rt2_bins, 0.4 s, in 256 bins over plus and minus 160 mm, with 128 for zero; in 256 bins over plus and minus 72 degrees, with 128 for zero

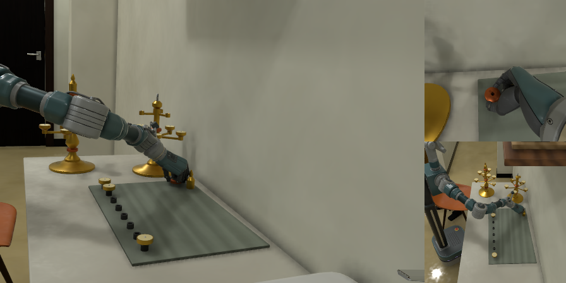R 621 -443 25, 42 26 -87, 53 -85 0, 23, tips 15 18 125, 15 69 126, 6 43 70, -10 40 62, -21 39 55. Base. Camera -601 -1403 495, 81 55 -20, 57 -82 7

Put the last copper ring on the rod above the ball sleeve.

0 132 139 182 128 128 132 232 128 123 129 127 133 129 128 128 125 128 129 126 128 128 127 128 128 128
